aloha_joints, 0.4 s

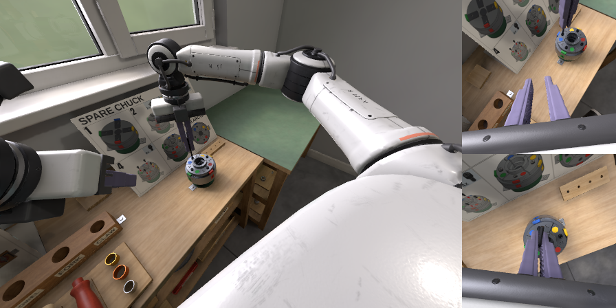R joints 96 28 -89 79 -85 95 66, 528 -144 150, -2 0 -100, -24 -97 0, 5. L joints 86 29 -62 131 -107 100 64, 407 35 242, 47 -27 -84, -50 -87 0, 23. Torso joints 308. Base. Camera 137 -45 499, 58 -40 -71, -56 -83 0
[1.494, 0.514, -1.075, 2.280, -1.873, 1.742, 1.117, 0.18, 1.672, 0.485, -1.548, 1.383, -1.480, 1.662, 1.151, 0.04, 0.308, 0.000, 0.000, 0.000]

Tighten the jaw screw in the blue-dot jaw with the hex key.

[1.494, 0.514, -1.076, 2.278, -1.873, 1.742, 1.116, 0.18, 1.677, 0.496, -1.559, 1.393, -1.473, 1.640, 2.043, 0.00, 0.308, 0.000, 0.000, 0.000]
